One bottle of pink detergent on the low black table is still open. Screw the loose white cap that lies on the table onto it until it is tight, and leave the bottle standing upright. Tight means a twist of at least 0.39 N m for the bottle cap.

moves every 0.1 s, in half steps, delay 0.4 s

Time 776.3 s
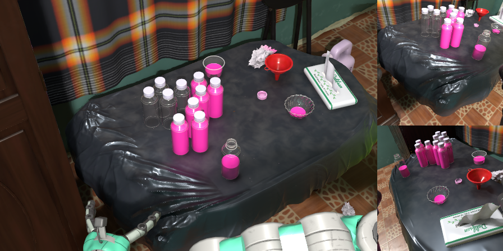C547 R644736566405527487491516598126t500425646i512574647m488574647e715665541 L455740406518531593598496483126t500575645i512426647m488426647e488676329

hold
R492504498502502499500t500506500i500494500m500494500
R481510496501506497500t500512500i500489500m500489500
R460522493500512493500i500489500m500489500
R438536490502518489500t500510499i500490499m500490499
R421542485505522485500t500507500i500489500m500489500
R415544487505524482500t500506500i500489500m500489500
R411546485505526482500t500505500i500488500m500488500
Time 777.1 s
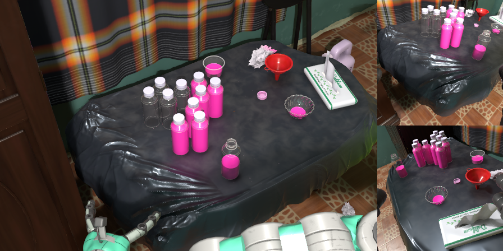C547 R641738566405528490494515599115t500433646i512566647m488566647e715665541 L455740406518531593598496483126t500575645i512426647m488426647e488676329

R410548483505526482500t500506500i500489500m500489500
R408548484505526482500t500507500i500489500m500489500e422512465
R408548484503526483500t500508500i500488500m500488500e413514469
R408548484503528483500t500509500i500488500m500488500e401514467
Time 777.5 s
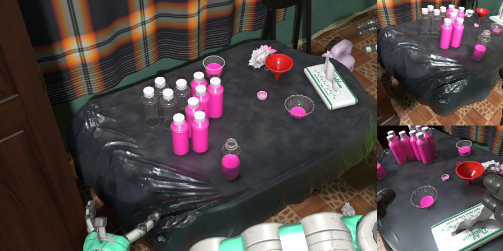C547 R624748564408538507512512599094t500442646i512553647m488553647e704664536 L455740406518531593598496483126t500575645i512426647m488426647e488676329

R409548486505528482500t500509500i500488500m500488500e391516462
R409550481504526481500t500509500i500495500m500495500e377518454
R408548484505526482500t500509500i500495500m500495500e363518449
R415546487505526482500t500511500e359516449
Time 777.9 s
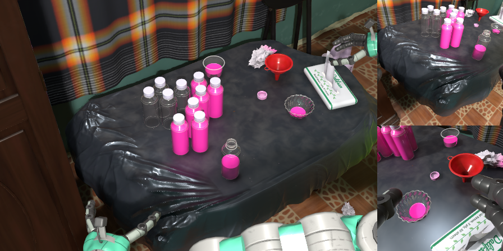C547 R604759561416547525532507595072t500450646i512540647m488540647e687668529 L455740406518531593598496483126t500575645i512426647m488426647e488676329

R426542489505524485500t500502499i500496499m500496499e364514451
R431538490506522487500t500501500i500499500m500499500e370516444
R431540493506522487500t500504500
R430542496506522487500t500510499i500494499m500494499
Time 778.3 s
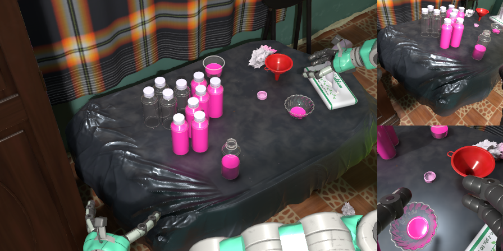C547 R585770558428556541549500587054t500461646i512532647m488532647e661672521 L455740406518531593598496483126t500575645i512426647m488426647e488676329

R433542504506522487500t500502500i500499500m500499500
R441548512507520488500t500502500i500499500m500499500
R451548520508518490500i500503500m500503500
R464546526507514493500i500502500m500502500
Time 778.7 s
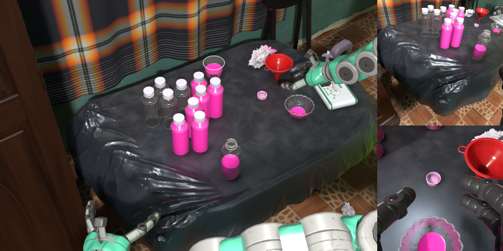C547 R570779556441562552561492579047t500466646i512530647m488530647e633676510 L455740406517531593598496483126t500575645i512426647m488426647e488676329

R473540525506510494500
R484530523505508497500
R487516516506506498500
R493508507
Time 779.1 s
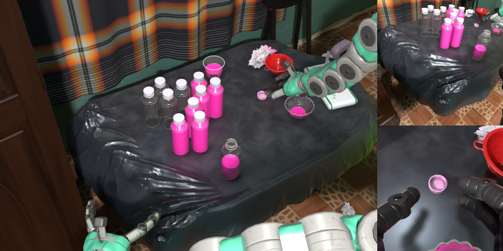C547 R559790558453565560569485571042t500469645i512528646m488528646e608687494 L455740406517531593598496483126t500575645i512426647m488426647e488676329

R496500508
hold
hold
R500498500500500500500
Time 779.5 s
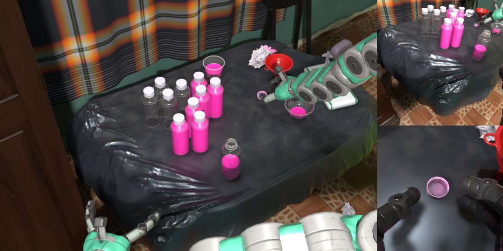C547 R556797561457565563572482567042t500470645i512529646m488529646e600698486 L455740406517531593598496483126t500575645i512426647m488426647e488676329

hold
R496504505
R492514510
R490524514
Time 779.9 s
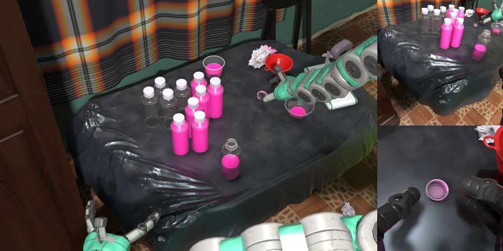C547 R556797562458564564572481567042t500470645i512529646m488529646e599700485 L455740406518531593598496483126t500575645i512426647m488426647e488676329

R485534517
R485534517
R490526514
R494516509
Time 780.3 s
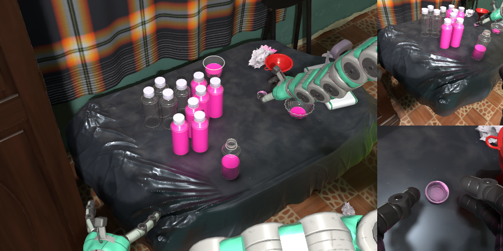C547 R555798564458564564572481567042t500470645i512529646m488529646e599701485 L455740406518531593598496483126t500575645i512426647m488426647e488676329

R496510505
R499510503t500502500i500497500m500497500
Rt500503501i500496500m500496500
Rt500503501i500496500m500496500
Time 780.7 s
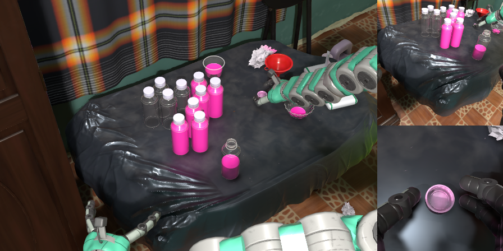C547 R552804567458564564572481567042t500470645i512529646m488529646e597710486 L455740406517531593598496483126t500575645i512426647m488426647e488676329

Rt500503501i500496500m500496500
Rt500504500i500496500m500496500
Rt500504500i500496500m500496500
Rt500500501i500501500m500501500
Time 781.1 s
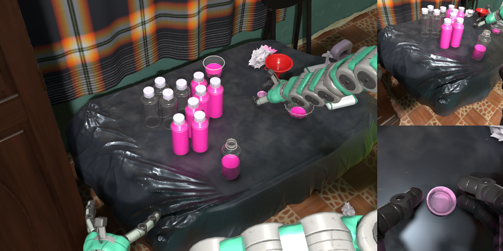C547 R552805567457564563572483567036t500473645i512526646m488526646e597710487 L455740406518531593598496483126t500575645i512426647m488426647e488676329

Rt500505499i500497499m500496499
Rt500511497i500493498m500492498
Rt500515495i500489497m500488497
hold
Rt500513496i500493498m500488497
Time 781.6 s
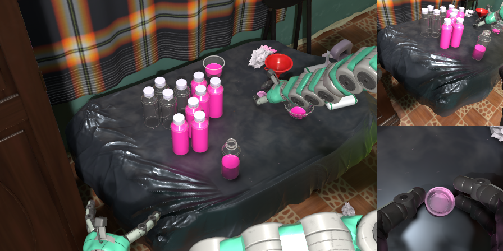C547 R551805567457564563572483567030t500476645i512522646m488523646e597711487 L455740406518531593598496483126t500575645i512426647m488426647e488676329

Rt500512496
Ri500498500
Rt500510497i500500501m500489498
Rt500507498m500492498
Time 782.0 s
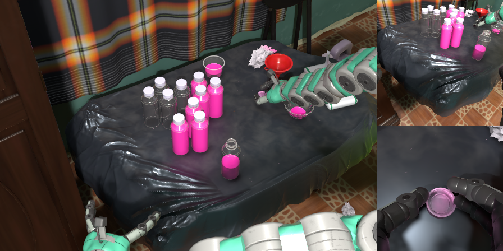C547 R552805567457564564572482567022t500479644i512514644m488522646e597711486 L455740406518531593598496483126t500575645i512426647m488426647e488676329

R501502502t500502500i500501500m500498500
R503500501t500499500m500501500
R502500496502496496500t500499500i500501499
R503502493504494495500t500498500i500502500m500501500
R501504494t500497500i500503500m500501500
Rt500493500i500509501m500503499
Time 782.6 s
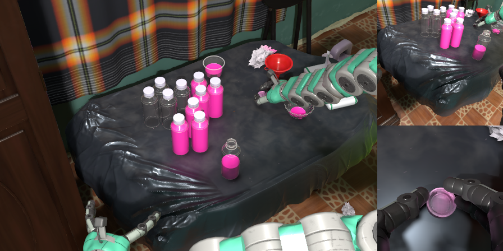C547 R552805567458564564572481567021t500480645i512511644m488524646e597711486 L455740406518531593598496483126t500575645i512426647m488426647e488676329

Rt500491501i500511502m500504500
Rt500496502i500505503m500499500
Rt500504500i500497501m500494499
Rt500510498i500490499m500488498
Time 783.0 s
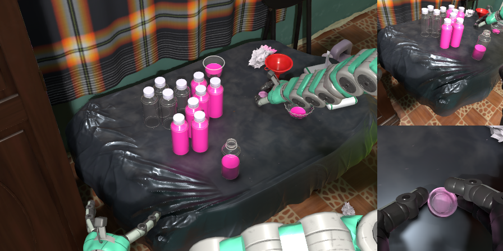C547 R552805566457564564570479568023t500479644i512513643m488526647e597711485 L455740406518531593598496483126t500575645i512426647m488426647e488676329

Rt500513496i500488497m500488497
hold
Ri500494498m500487497
Rt500509498
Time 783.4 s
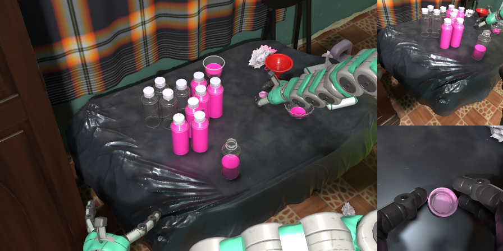C547 R552805566457564564570479568028t500478644i512520646m488527646e597711485 L455740406518531593598496483126t500575645i512426647m488426647e488676329

Rt500507498i500499500m500487497
Rt500506499i500501501m500489498
Rm500487497
R503496501t500508497i500499500m500485496
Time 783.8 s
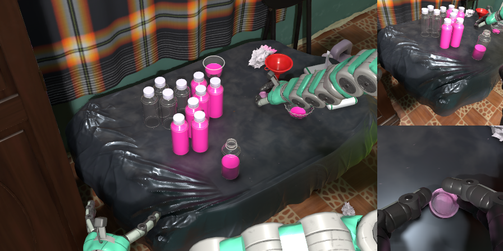C547 R552805566457564564570479568018t500483643i512509643m488526646e597711485 L455740406517531593598496483126t500575645i512426647m488426647e488676329

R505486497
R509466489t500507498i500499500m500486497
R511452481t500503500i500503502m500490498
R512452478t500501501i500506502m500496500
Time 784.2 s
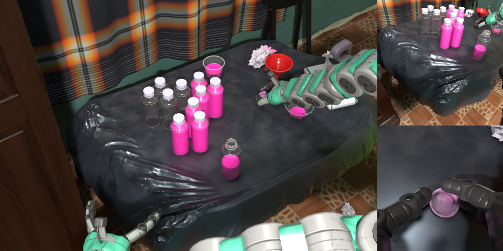C547 R552805566457564564570479568017t500483644i512509644m488526647e597711485 L455740406518531593598496483126t500575645i512426647m488426647e488676329

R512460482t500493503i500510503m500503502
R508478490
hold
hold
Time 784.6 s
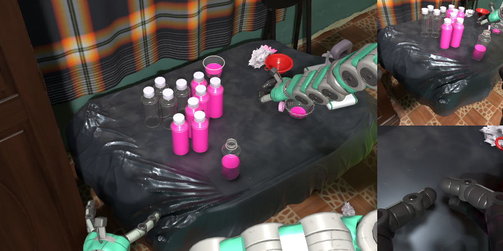C547 R554799564457564564570479568007t500488642i512508644m488515644e598704484 L455740406518531593598496483126t500575645i512426647m488426647e488676329

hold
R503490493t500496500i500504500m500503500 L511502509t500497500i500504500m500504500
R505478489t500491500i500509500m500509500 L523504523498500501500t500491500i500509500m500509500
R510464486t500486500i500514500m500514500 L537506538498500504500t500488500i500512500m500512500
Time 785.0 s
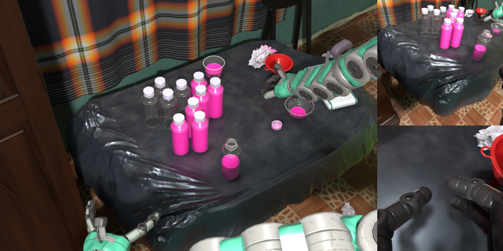C547 R556793562457564564570479568019t500482645i512517647m488518646e599698482 L455740406518531593598496483126t500575645i512426647m488426647e488676329

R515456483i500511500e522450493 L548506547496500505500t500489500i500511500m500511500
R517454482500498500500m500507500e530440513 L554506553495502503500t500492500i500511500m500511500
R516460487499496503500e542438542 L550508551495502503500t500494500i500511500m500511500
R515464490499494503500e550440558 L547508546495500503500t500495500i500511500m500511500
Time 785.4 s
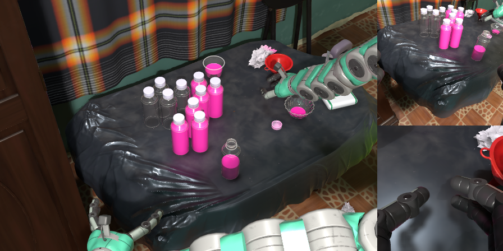C547 R556791560457564564570479568026t500478645i512521647m488521646e600695481 L457741408517531593598496483124t500572646i512430647m488430647e488675331

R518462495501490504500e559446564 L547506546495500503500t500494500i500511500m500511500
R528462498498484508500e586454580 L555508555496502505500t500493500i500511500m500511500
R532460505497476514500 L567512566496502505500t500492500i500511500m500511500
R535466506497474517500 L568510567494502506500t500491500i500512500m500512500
